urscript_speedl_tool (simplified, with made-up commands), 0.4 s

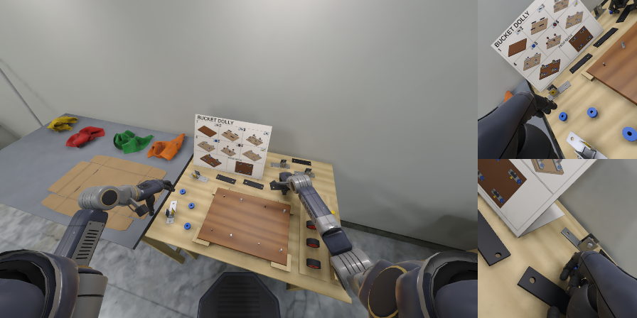R 233 754 458, 0 100 0, -1 0 100, 26, tips 16 18 106, 16 76 107, 6 44 75, -10 40 66, -21 39 60. L -311 598 299, 0 100 0, -43 0 -90, 96, tips 15 12 123, 21 -106 124, 4 -106 125, -13 -107 122, -28 -104 102. Base. Head 0 49. Camera 758, 0 75 66, 100 0 0

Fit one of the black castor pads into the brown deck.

right: speedl(in_tool([0.001, 0.000, 0.018, 0.00, 0.00, 0.00]), a=5)
right: rq_move(186)
right: set_thumb([0.000, 0.000, 0.000])
right: set_index([0.000, 0.000, 0.000])
right: set_middle([0.000, 0.000, 0.000])
right: set_ring([0.000, 0.000, 0.000])
right: set_little([0.000, 0.000, 0.000])
left: speedl(in_tool([0.000, 0.000, 0.000, 0.00, 0.00, 0.00]), a=5)
left: rq_move(0)
left: set_thumb([0.000, 0.000, 0.000])
left: set_index([0.000, 0.000, 0.000])
left: set_middle([0.000, 0.000, 0.000])
left: set_ring([0.000, 0.000, 0.000])
left: set_little([0.000, 0.000, 0.000])
set_base([0.000, 0.000, 0.000])
set_head([0.00, 0.00])
